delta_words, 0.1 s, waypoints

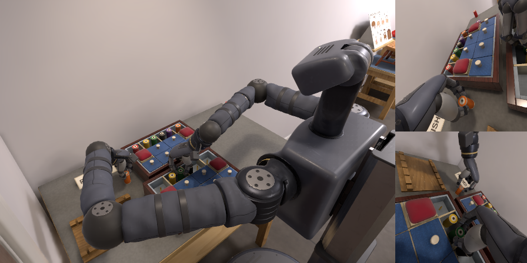R -61 699 677, 0 100 -2, -95 1 31, 18, tips 16 29 125, 25 61 126, 5 63 125, -10 43 56, -22 42 50. L -272 722 688, 0 100 0, -13 0 -99, 18, tips 15 -28 125, 24 -61 126, 6 -62 125, -10 -41 58, -21 -40 53. Base. Camera 776, 0 60 80, 100 0 0

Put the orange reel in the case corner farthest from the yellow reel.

R up 1 tipaway 0 open 10t500495500i500504500m500505500r500500500l501499501 L right 0 ccw 1 close 15t502489497i499506498m500504498r500499499l500498499 B500500500
